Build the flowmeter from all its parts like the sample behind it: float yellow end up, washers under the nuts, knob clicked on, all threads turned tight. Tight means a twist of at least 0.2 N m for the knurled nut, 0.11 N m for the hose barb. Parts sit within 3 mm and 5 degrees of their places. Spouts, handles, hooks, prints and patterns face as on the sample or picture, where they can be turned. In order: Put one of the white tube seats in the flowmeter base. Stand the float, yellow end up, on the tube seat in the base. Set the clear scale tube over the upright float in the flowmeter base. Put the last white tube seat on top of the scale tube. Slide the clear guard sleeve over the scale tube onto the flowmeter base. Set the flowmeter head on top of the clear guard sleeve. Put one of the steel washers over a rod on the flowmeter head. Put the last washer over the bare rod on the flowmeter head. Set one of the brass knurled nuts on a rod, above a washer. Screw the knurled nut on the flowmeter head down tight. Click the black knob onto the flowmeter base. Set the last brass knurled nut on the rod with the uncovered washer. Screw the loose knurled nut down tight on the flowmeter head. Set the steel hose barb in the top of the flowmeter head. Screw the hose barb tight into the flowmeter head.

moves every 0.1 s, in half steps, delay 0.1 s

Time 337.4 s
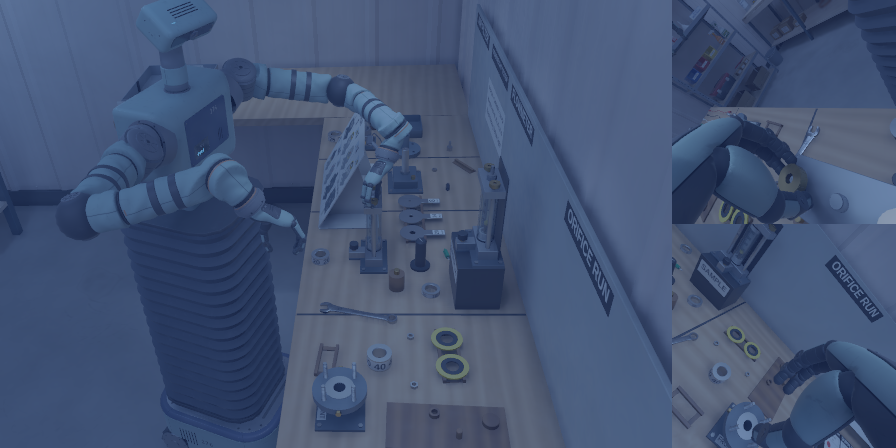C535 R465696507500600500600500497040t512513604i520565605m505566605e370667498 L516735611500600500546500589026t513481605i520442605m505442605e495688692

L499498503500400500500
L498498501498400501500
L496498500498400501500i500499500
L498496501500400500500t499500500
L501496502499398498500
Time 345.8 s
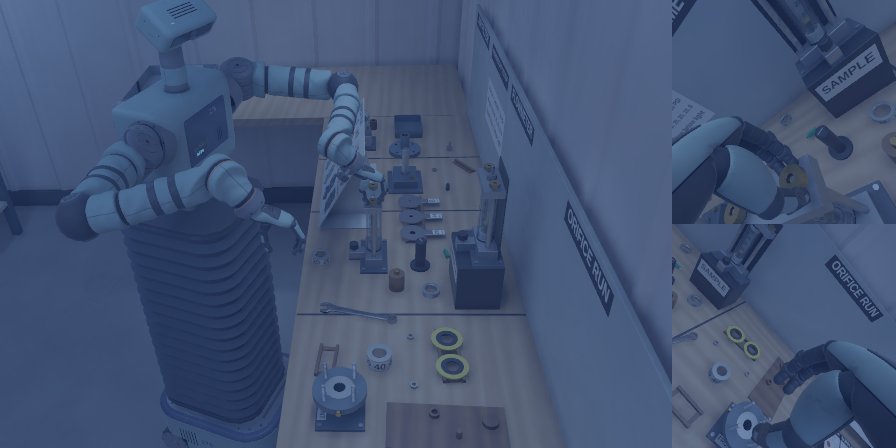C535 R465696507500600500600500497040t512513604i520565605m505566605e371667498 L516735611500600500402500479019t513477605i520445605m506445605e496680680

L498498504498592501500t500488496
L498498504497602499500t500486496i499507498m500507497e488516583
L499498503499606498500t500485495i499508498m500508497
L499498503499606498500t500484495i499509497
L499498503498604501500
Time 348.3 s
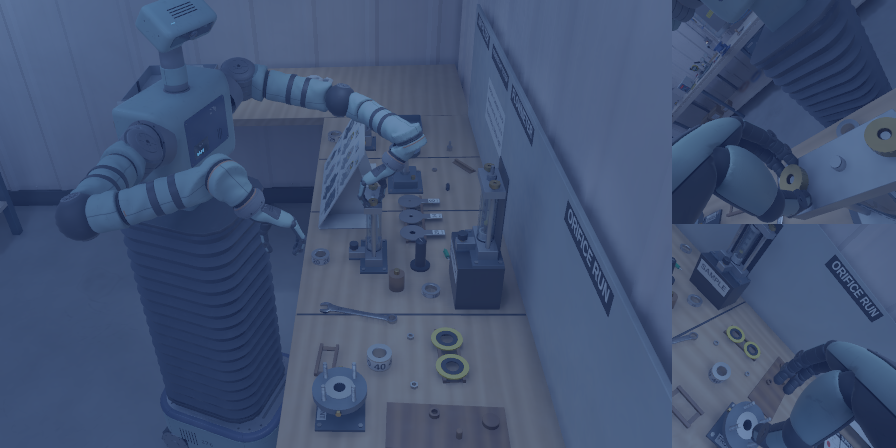C535 R465696507500600500600500497040t512513604i520565605m505566605e370667498 L515735611500600500594500535023t513480605i520444605m505444605e495686672

L499498505498402501500t500502500i500497500m500497500
L500496504497398499500e494502596
L499496503499398498500m500498500
L499498503498398501500i500499500
L498498501498398501500
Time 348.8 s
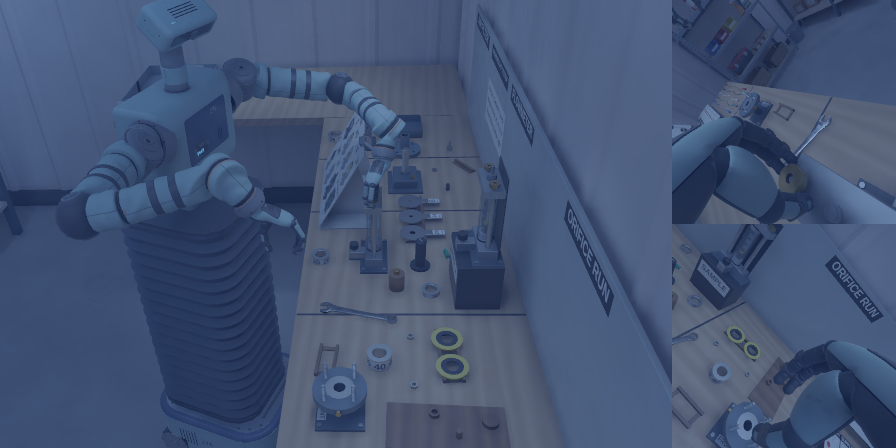C535 R465696507500600500600500497040t512513604i520565605m505566605e370667498 L516735611501600501528499596028t513482605i520441605m505441605e494688696

L498498501498398501500
L498496501498400501500
L497496502498400501500
L499496503499398498500
L501496502499398498500
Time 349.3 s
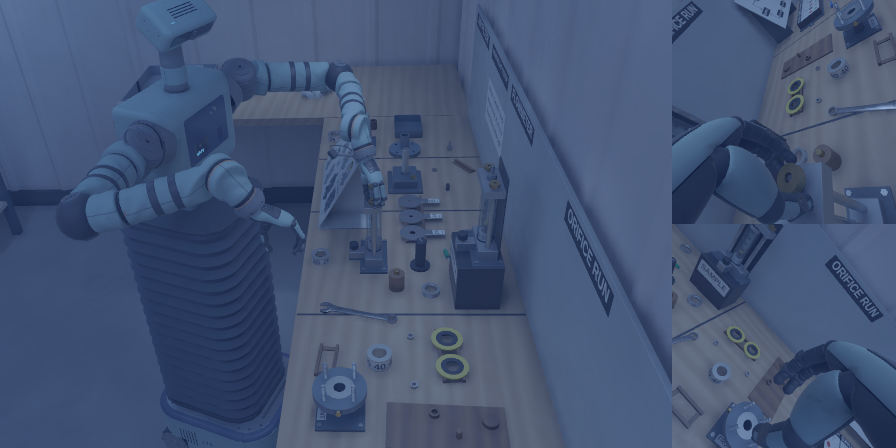C535 R465696507500600500600500496040t512513604i520565605m505566605e371667498 L515735611499600500437499578029t513482605i520440605m505440606e493681704

L500496500500398500500
L500498500500398500500
L501498502502398499500
L499496503502404499500
L499494503502440499500
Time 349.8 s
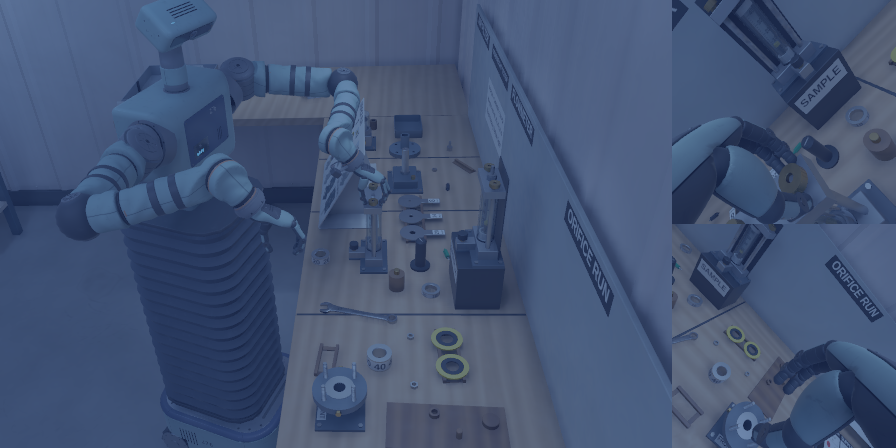C535 R466696507500600500600500496040t512513604i520565605m505566605e371667498 L516735611500600498400499493029t513482605i520440605m505440606e496680687

hold
hold
hold
L498498504
hold
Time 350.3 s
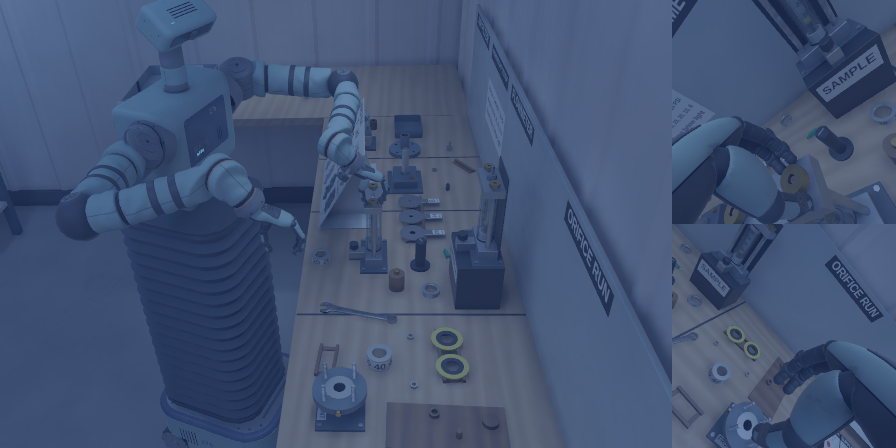C535 R465696507500600500600500497040t512513604i520565605m505566605e371667498 L516735611500600499403500476029t513482605i520440605m505440606e497678680

Lt500494500i500504500m501505500
hold
Lt500494500i500504500m500506500
Lt500499500i500504500m500506500
Li500505500m500501499
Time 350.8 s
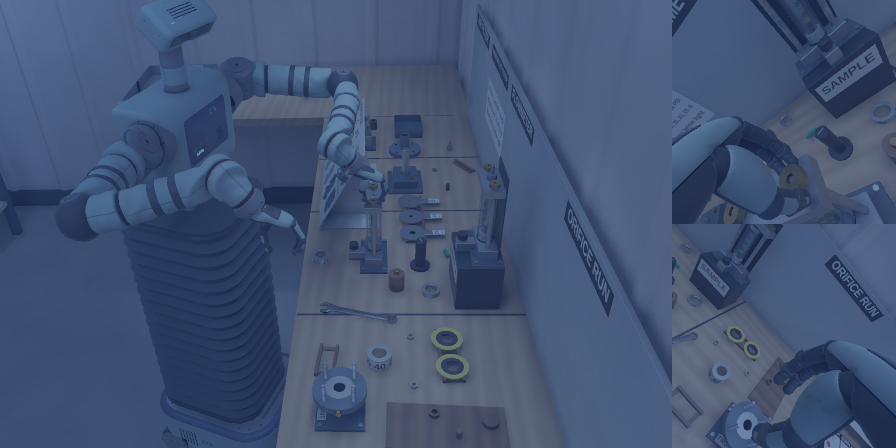C535 R465696507500600500600500496040t512513604i520565605m505566605e371667498 L516735611500600499403500476021t513478605i520444605m506444606e497678680

Lt500493498i499502499m500503498
Lt501482494i498506498m499508496
Lt502473490i498510496m499512495
L499498503500524500500t502479493i499508497m499510496
L499498503500564500500i499509497
L499498503500592500500t502479493m500510496
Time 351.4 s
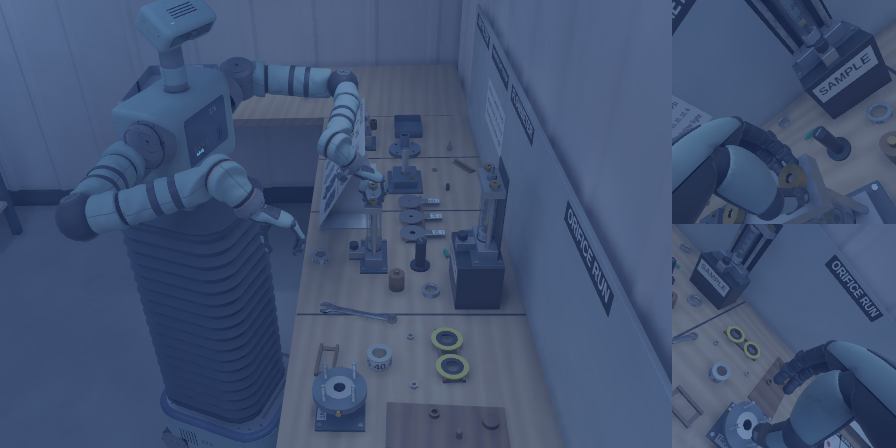C535 R465696506500600500600500497040t512513604i520565605m505566605e371667498 L516735611500600500401500483018t513476604i520446605m505446605e496679682

L499498503500602500500t502476491i498510497m500512495
L499496503497606499500t502474490i498512497m500513495e487504577
L498498501497606499500t502472489i498513496
L498498501500604500500t501473489
L498498501500604500500
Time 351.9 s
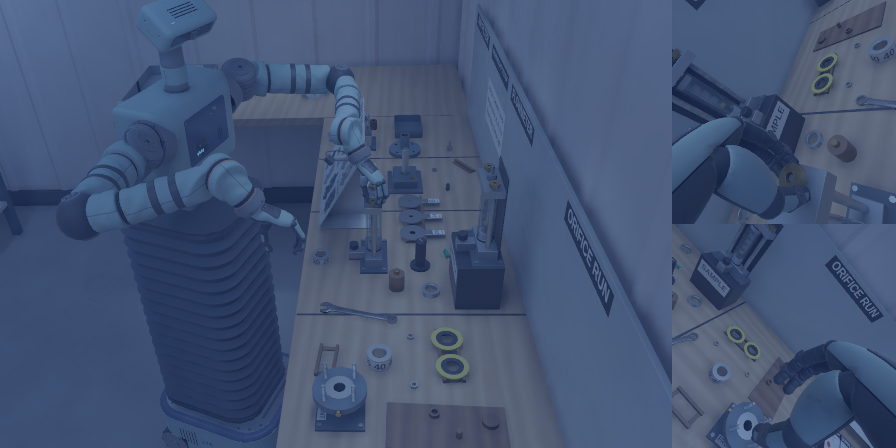C535 R465696507500600500600500497040t512513604i520565605m505566605e371667498 L516735611500600500429500570017t515476604i520445605m504446605e494682702

L498498501497604499500t499476490i498512496m501512495
L497498502497604499500t497478492i498511496m501510496
L496498500499604498500t495476490i498513495m501510495
L496496500499606498500t494474489i498514495m500513494
L498498501500606500500t492474489
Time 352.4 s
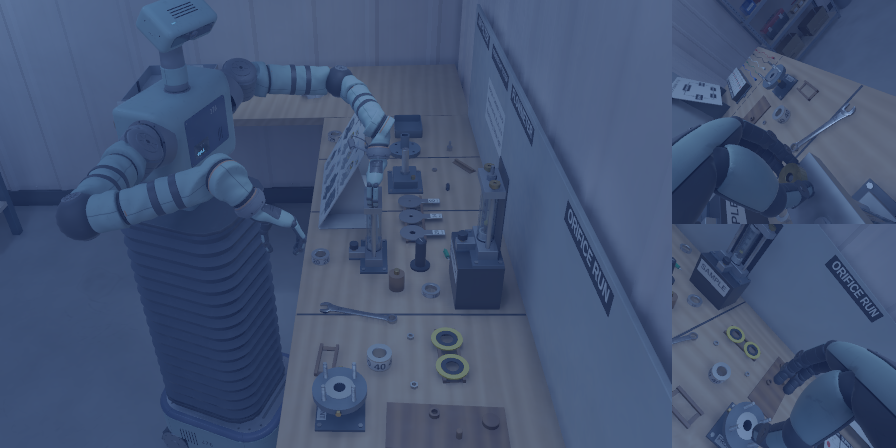C535 R465696507500600500600500496040t512513604i520565605m505566605e371667498 L516735611500600500518500598016t520475604i520446605m505446605e494685700

L501498502500606500500t490475489i498510497
L504496500499606498500t495477490
L508496498501606497500t495480491i499507498m499515494
L507496496502582496500
L507496496503540498500t493490495i499509497m499514494
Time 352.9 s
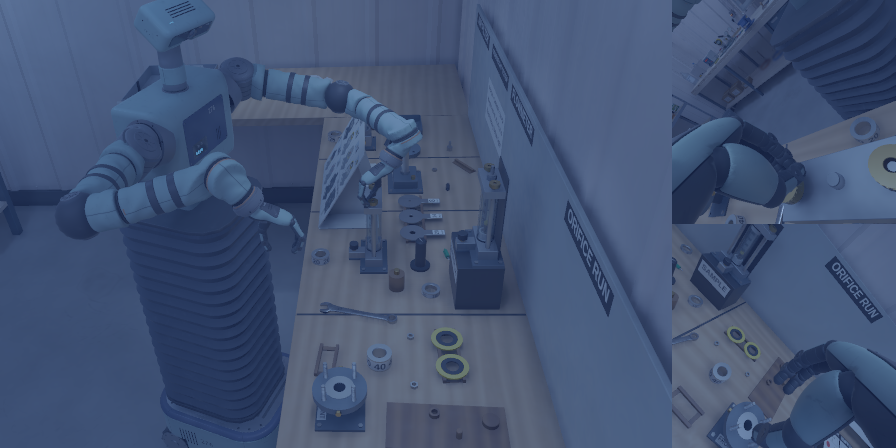C535 R465695507500600499600500497040t512513604i520565605m505566605e371667498 L514735612499600498592502539000t524458599i519452603m506448605e495687676

hold
hold
L506496499501500497500t491491496i498510496m499514494
hold
hold
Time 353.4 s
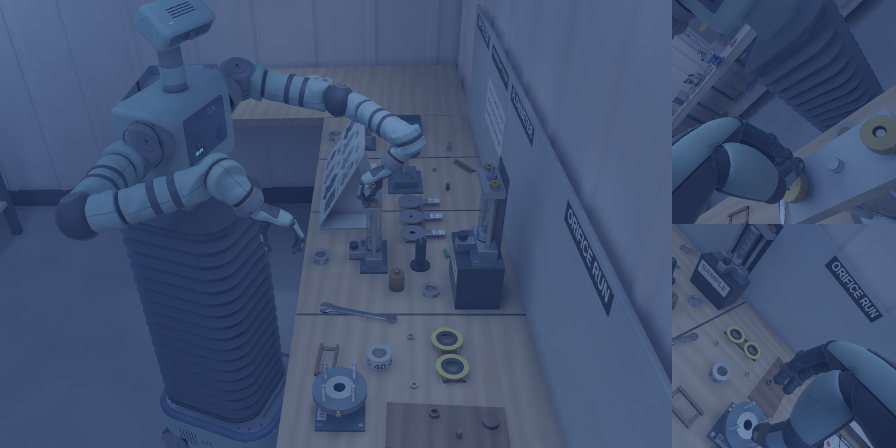C535 R465695507500600500600500497040t512513604i520565605m505566605e371667498 L514735611499600499598501522000t526456598i519452604m506450605e494686670

Lt492495498i499508497m498511495
Lt490508503i500499500m499502498
Lt488524506i501490501m500491500
L507498500t487529507i501487501m500487500
Lt485535507m500487500
Lt483539507m499493501
